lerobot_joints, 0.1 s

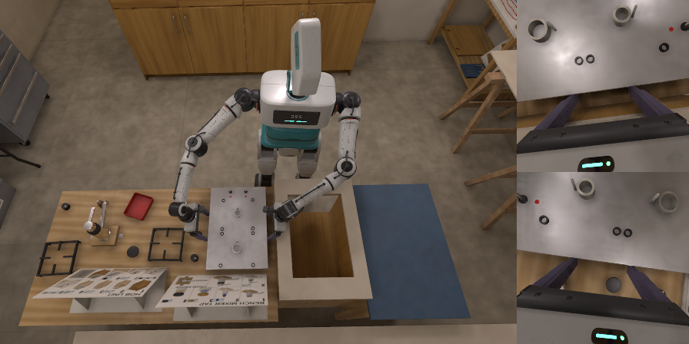R joints 69 45 -73 42 98 -84 -102, 556 -406 833, -2 33 -94, 100 8 0, 119. L joints 76 0 -93 55 91 -63 -32, 535 -99 830, 2 -33 -94, -100 -8 1, 120. Torso joints 383. Base. Camera 985 -96 2258, -47 -5 -88, -7 100 -2
{"right_j1.pos": 69.1, "right_j2.pos": 45.1, "right_j3.pos": -72.7, "right_j4.pos": 41.7, "right_j5.pos": 97.9, "right_j6.pos": -83.9, "right_j7.pos": -102.0, "right_grip.pos": 93, "left_j1.pos": 76.2, "left_j2.pos": 0.1, "left_j3.pos": -93.5, "left_j4.pos": 55.5, "left_j5.pos": 91.0, "left_j6.pos": -62.9, "left_j7.pos": -32.1, "left_grip.pos": 94, "t1.pos": 383.2, "forward.pos": 0.0, "left.pos": 0.0, "turn_left.pos": 0.0}

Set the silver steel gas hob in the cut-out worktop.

{"right_j1.pos": 68.9, "right_j2.pos": 45.6, "right_j3.pos": -72.3, "right_j4.pos": 44.6, "right_j5.pos": 99.0, "right_j6.pos": -84.2, "right_j7.pos": -99.7, "right_grip.pos": 93, "left_j1.pos": 76.5, "left_j2.pos": -0.6, "left_j3.pos": -93.0, "left_j4.pos": 56.1, "left_j5.pos": 91.0, "left_j6.pos": -61.9, "left_j7.pos": -31.0, "left_grip.pos": 94, "t1.pos": 383.3, "forward.pos": 0.0, "left.pos": 0.0, "turn_left.pos": 0.0}
